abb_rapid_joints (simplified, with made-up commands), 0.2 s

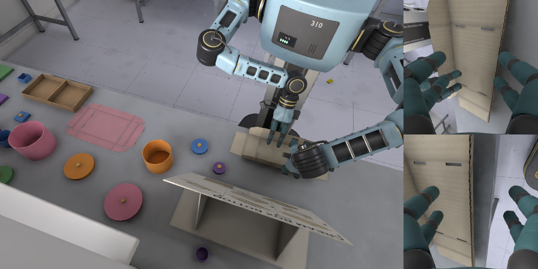R joints 82 4 -104 112 -125 83 99, 351 82 26, 36 9 -93, -90 -22 -37, 84, tips 19 -46 132, 19 54 131, -19 54 131, -19 -47 133. L joints 90 35 -103 76 -60 97 53, 441 174 81, -53 -13 -83, 81 20 -55, 63, tips 18 41 131, 19 -38 131, -19 -38 131, -19 40 131. Torso joints 650. Base. Camera 930 138 781, -46 -32 -82, -56 83 -1
T_ROB_R: MoveAbsJ [81.8,4.2,-103.9,111.7,-125.4,82.6,99.5], v10, fine, tool0;
T_ROB_R: g_MoveTo 83.7;
T_ROB_R: Set_thumb [18.6,-45.8,132.2];
T_ROB_R: Set_index [18.6,54.1,131.1];
T_ROB_R: Set_middle [-18.6,53.6,131.5];
T_ROB_R: Set_ring [-18.6,-46.8,132.6];
T_ROB_L: MoveAbsJ [90.3,35.2,-103.5,75.7,-59.9,97.4,52.6], v10, fine, tool0;
T_ROB_L: g_MoveTo 62.6;
T_ROB_L: Set_thumb [18.4,41.1,131.5];
T_ROB_L: Set_index [18.6,-37.7,131.0];
T_ROB_L: Set_middle [-18.6,-37.7,131.0];
T_ROB_L: Set_ring [-18.6,39.5,131.4];
Set_torso [649.5];
Set_base [0.0,0.0,0.0];

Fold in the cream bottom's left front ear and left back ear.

T_ROB_R: MoveAbsJ [84.4,4.8,-101.0,113.3,-121.7,84.6,98.8], v150, fine, tool0;
T_ROB_R: g_MoveTo 91.3;
T_ROB_R: Set_thumb [18.6,-53.7,131.2];
T_ROB_R: Set_index [18.6,54.4,131.5];
T_ROB_R: Set_middle [-18.6,54.0,131.4];
T_ROB_R: Set_ring [-18.6,-52.8,131.7];
T_ROB_L: MoveAbsJ [94.1,39.6,-103.0,84.2,-62.4,95.3,56.6], v200, fine, tool0;
T_ROB_L: g_MoveTo 60.2;
T_ROB_L: Set_thumb [18.4,38.6,131.2];
T_ROB_L: Set_index [18.6,-38.1,131.0];
T_ROB_L: Set_ring [-18.6,38.3,131.4];
Set_base [0.1,-0.2,0.0];
